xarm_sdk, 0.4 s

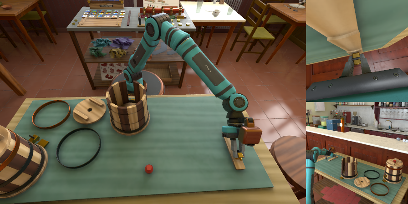R 665 781 50, 79 28 -54, -34 94 0, 20. Base. Camera 1002 485 661, -62 -18 -76, -32 95 3
arm.set_servo_cartesian([665.4, 780.6, 49.5, 179.6, 57.0, -160.7])
arm.set_gripper_position(154)
base.move(0.0, 0.0, 0.0)

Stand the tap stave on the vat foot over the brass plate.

arm.set_servo_cartesian([664.6, 779.5, 76.4, 180.5, 57.0, -159.4])
arm.set_gripper_position(0)
base.move(0.0, 0.1, 0.0)
